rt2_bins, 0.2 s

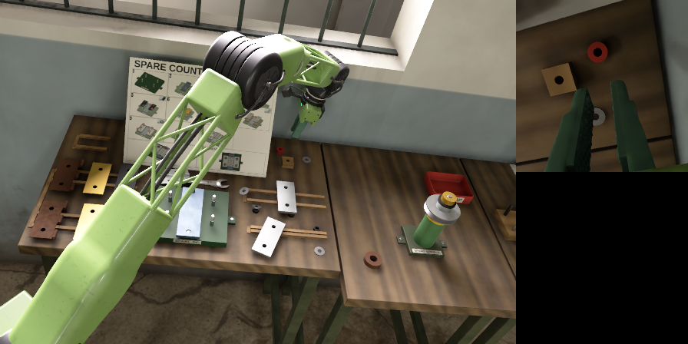R 1007 43 75, -13 16 -98, 79 61 0, 18. Base. Camera -87 -463 1003, 64 35 -68, 60 -79 15

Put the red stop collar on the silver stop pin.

0 124 133 115 128 128 128 171 128 128 128
